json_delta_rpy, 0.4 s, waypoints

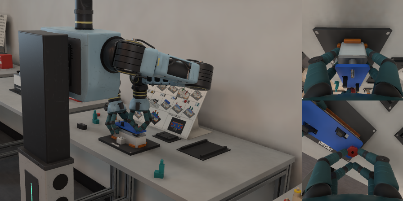R 319 -3 919, 0 0 -100, 62 -78 1, 19, tips 18 -17 130, 19 18 130, -19 5 126, -19 -5 127. L 333 142 868, 0 -34 -94, 100 1 0, 52, tips 18 34 130, 19 -34 131, -19 -34 131, -19 34 131. Base. Camera -663 -1141 1422, 66 71 -25, 74 -67 4

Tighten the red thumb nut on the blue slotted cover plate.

{"right": {"position": {"x": -3.1, "y": 18.1, "z": 0.7}, "rotation": {"roll": 0.5, "pitch": 0.0, "yaw": -59.5}, "grip": 0.04, "thumb": {"thumb_x": -0.2, "thumb_y": 23.0, "thumb_z": -10.0}, "index": {"index_x": 0.0, "index_y": -36.0, "index_z": -21.0}, "middle": {"middle_x": 0.0, "middle_y": -23.0, "middle_z": -15.0}, "ring": {"ring_x": 0.0, "ring_y": 23.0, "ring_z": -15.0}}, "left": {"position": {"x": -0.6, "y": 1.4, "z": 0.4}, "rotation": {"roll": 0.1, "pitch": -0.2, "yaw": 0.2}, "grip": 0.33, "thumb": {"thumb_x": 0.0, "thumb_y": -19.1, "thumb_z": -4.0}, "index": {"index_x": 0.0, "index_y": 31.0, "index_z": -9.0}, "middle": {"middle_x": 0.0, "middle_y": 31.0, "middle_z": -9.0}, "ring": {"ring_x": 0.0, "ring_y": -29.0, "ring_z": -8.0}}, "base": {"forward": 0.1, "left": -0.1, "turn_left": 0.0}}
